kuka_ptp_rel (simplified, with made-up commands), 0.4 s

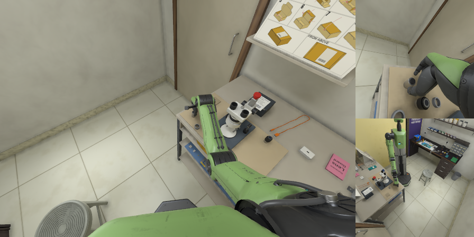R joints 28 1 70 -60 1, 643 -162 64, 0 0 -100, 100 -2 0, 25, tips 15 19 124, 15 74 125, 6 44 74, -10 40 66. Torso joints 838. Base. Camera 122 -8 742, 57 -6 -82, -11 -99 0

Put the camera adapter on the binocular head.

PTP_REL {A1 0.21, A2 0.03, A3 -3.80, A4 3.60, A5 0.00}
GRIP(24.5)
